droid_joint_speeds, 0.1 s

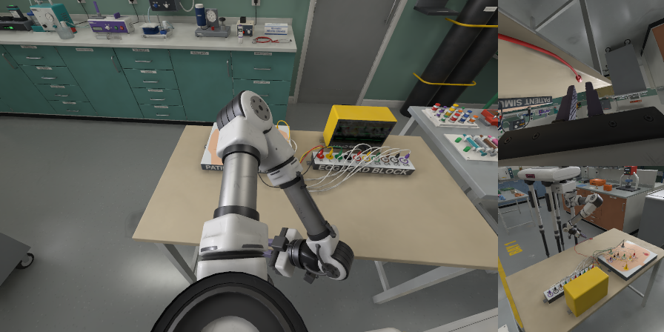R joints 10 105 132 141 -85 -103 -20, 465 -97 864, 50 63 -59, -79 62 -1, 17. Torso joints 675. Base. Camera 247 -18 1466, 66 -15 -74, -22 -98 0

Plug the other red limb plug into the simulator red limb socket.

[-0.30, 0.10, 0.34, 0.10, 0.56, 0.14, 0.24, 0.85, 0.000, 0.000, 0.000, 0.00]
